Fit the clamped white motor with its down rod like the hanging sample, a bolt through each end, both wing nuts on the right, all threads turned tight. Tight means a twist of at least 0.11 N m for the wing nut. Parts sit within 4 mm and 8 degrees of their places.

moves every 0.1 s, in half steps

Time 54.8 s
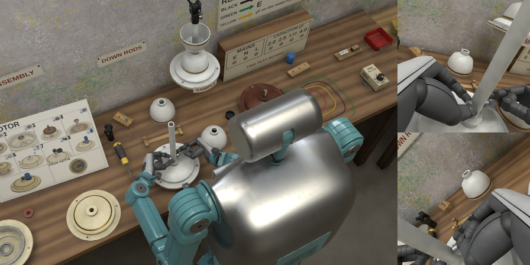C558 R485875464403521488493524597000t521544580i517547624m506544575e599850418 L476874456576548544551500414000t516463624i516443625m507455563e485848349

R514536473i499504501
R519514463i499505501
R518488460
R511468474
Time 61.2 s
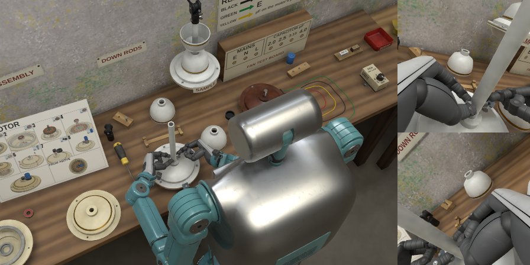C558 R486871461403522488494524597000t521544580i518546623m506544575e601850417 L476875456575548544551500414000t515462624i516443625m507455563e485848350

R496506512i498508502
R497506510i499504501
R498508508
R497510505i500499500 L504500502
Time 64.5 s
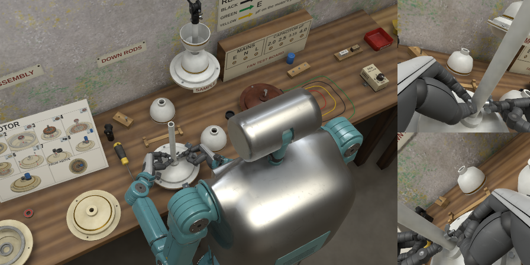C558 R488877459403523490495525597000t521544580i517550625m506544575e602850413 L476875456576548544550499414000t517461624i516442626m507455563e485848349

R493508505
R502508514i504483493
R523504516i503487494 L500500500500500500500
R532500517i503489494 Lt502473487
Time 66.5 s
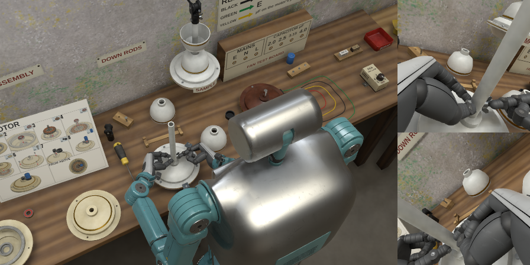C558 R488872458403521489494524597000t521544580i517547624m506544575e603850414 L476875455576548544550499414000t515461624i516442626m507455563e485848350

R499498502
R497496505i500501500
R495496509 Lt504473487i506532482
R494498511i500502501
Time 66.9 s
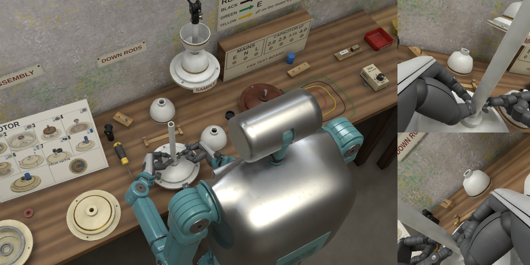C558 R487872459403521489494524597000t521544580i518545624m506544575e603850415 L476875455576548544550499414000t515461624i516442625m507455563e485848350

R494500511i500502501
R496500512
R496502512i499502501
R494504511
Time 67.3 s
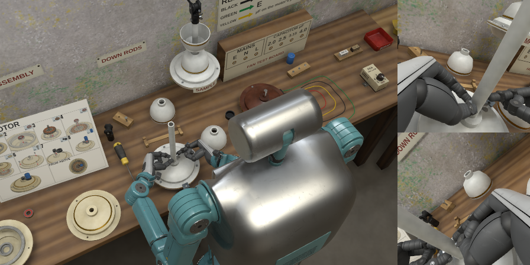C558 R486872461403521488494524597000t521544580i518545624m506544575e602850417 L476875455576548544550499414000t517462624i516443625m507455563e485848350

R494506511
R495508509
R495510509 Li506530484
R496514507
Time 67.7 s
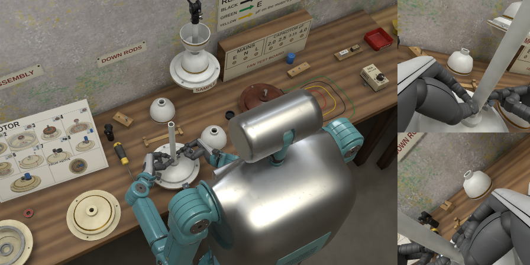C558 R486873463403520488493524597000t521543580i518542622m506544575e600850418 L476875455576549544550499414000t519462624i516443625m507455563e485848349

R497516505i499505502
R498520504i499507503
R499524502i498509503
R499500502500500500500i498511504 L499502502t498471487
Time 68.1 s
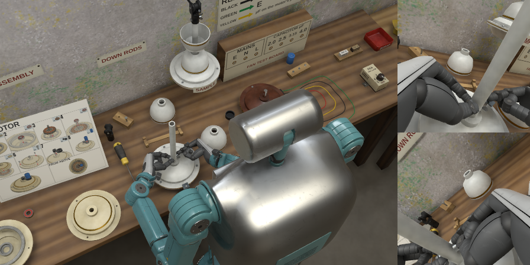C558 R485874463403519488493523597000t521543581i519539621m506544575e600850418 L476875455576549544550499414000t519462624i516443625m507455563e485848349

R497498505499500497500i497513505
Ri497513504
Ri497514505 L499500502
Ri497516506
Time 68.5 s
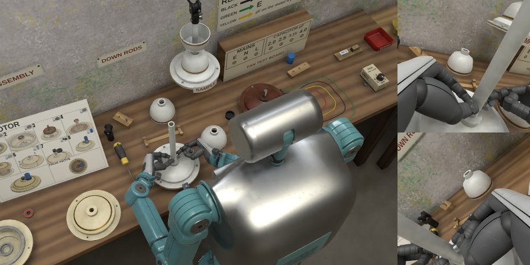C558 R486873463403520488493524597000t521544580i519540621m506544575e600850419 L476875455576548544550499414000t519462624i516443625m507455563e485848349

Ri496518506
Ri496519506
R497502505
R502498501i496520506
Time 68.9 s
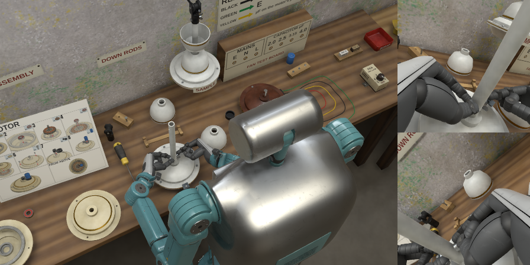C558 R486873462403520488493524597000t521544580i518542622m506544575e600850418 L476875455576548544550499414000t519462624i516443625m507455563e484848349

R505494494i496523506 Lt497471486i506531483
R513492493i496522505
R518494496
R529498506i497515503
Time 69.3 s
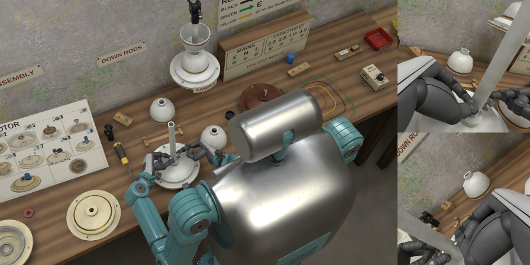C558 R489871461403520488493524597000t521544580i516555627m506544575e603850417 L476875455576548544550499414000t518462624i516443625m507455563e485848349

R532500512501500498500
R520500510i500498500
R507500504i502489498
Ri502488497
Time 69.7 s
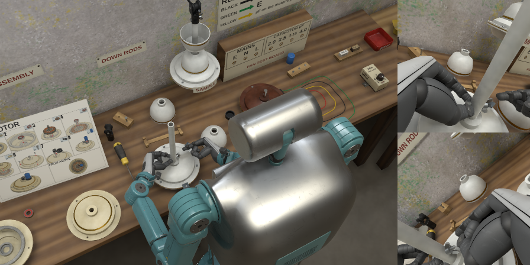C558 R492871463403521488493524597000t521544580i516555626m506544575e607850419 L476874456576548544550500414000t511462624i517443625m507455563e485848350

Ri501491498 Lt506472487
hold
R497504489i500497499
R491510473i500499500 Lt507472487
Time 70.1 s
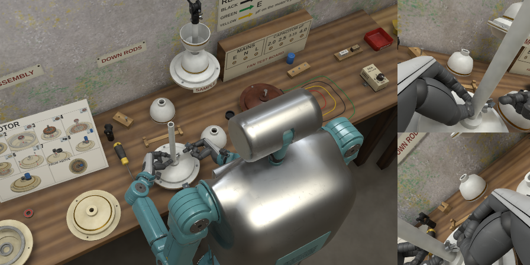C558 R492872461403521488493524597000t521544580i517548624m506544575e607850418 L476874456576548544551500414000t511462624i517444625m507455563e485848350

R485512468
R478506477
R480500490
R489500494 Lt507471486i505530483
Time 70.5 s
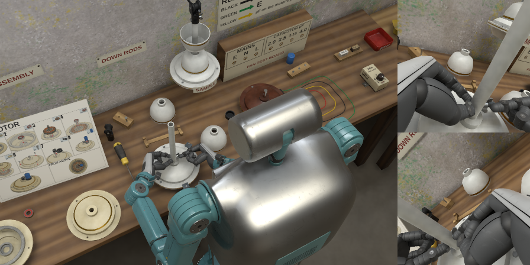C558 R488873457403521488493524597000t521544580i517548625m506544575e603850412 L476875456576548544551500414000t512462624i517444625m507455563e485848350

hold
hold
hold
R501498503 Lt507471486
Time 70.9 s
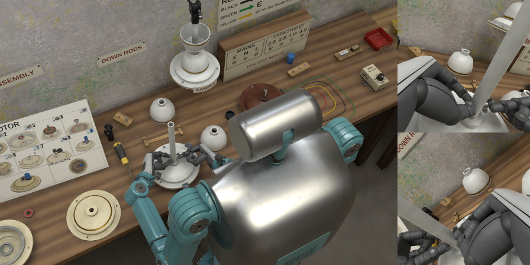C558 R488873457403521488493524597000t521544580i517548625m506544575e603850412 L476875456576548544551500414000t513462624i517444625m507455563e485848350

R500496504
R496494507
R495494509
R495496509 Lt508471486
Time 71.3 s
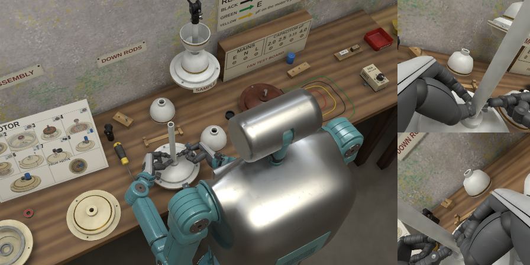C558 R488872459403521488493524597000t521544580i517548625m506544575e603850414 L476875456576548544550499414000t514462624i517444625m507455563e485848350

R498498508
R497498510e499500515
R495498509e498500517
R494500511
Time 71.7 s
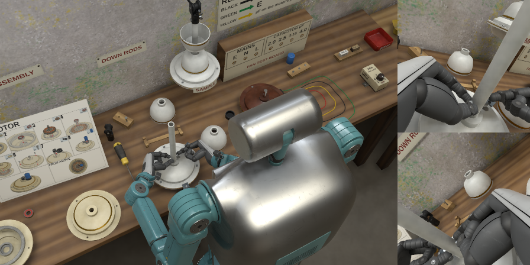C558 R487872460403521488493524597000t521544580i517548625m506544575e602850417 L476875455576548544550499414000t518463624i517444625m507455563e485848349

R496504512
R496504512
R497504510 Lt501470486i506529485
R497506510
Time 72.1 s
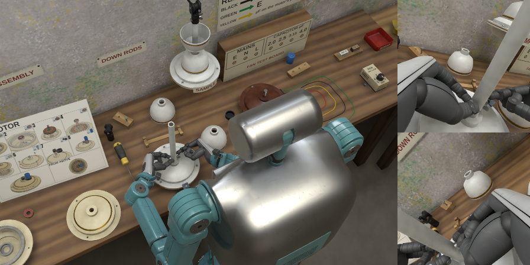C558 R486872462403521488493523597000t521544580i518544623m506544575e601850418 L476875455576548544550499414000t520463624i516444625m507455563e485848349

R496510512i499505502
R494512511
R495512509i499507503
R496516507i498511504 Lt499471486i506530484
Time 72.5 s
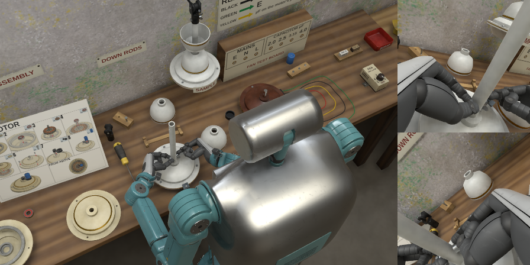C558 R486873463403520488493523597000t521543580i519539621m506544575e600850419 L476875455576549544550499414000t520462624i516444625m507455563e484848349

R496518507
R497522505i497516506
R498524504i497515506
R497498501500500500500i497516505 L499502502
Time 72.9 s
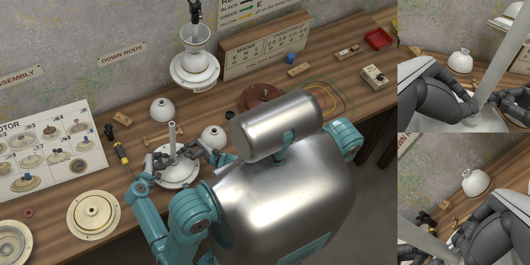C558 R485875464403520488493523597000t521544580i519540621m506544575e599850418 L476875455576548544550499414000t519462624i516444625m507455563e484848349

Ri497517506
Ri497517505 Lt498471486i506530483
Ri500502501
Ri500497499
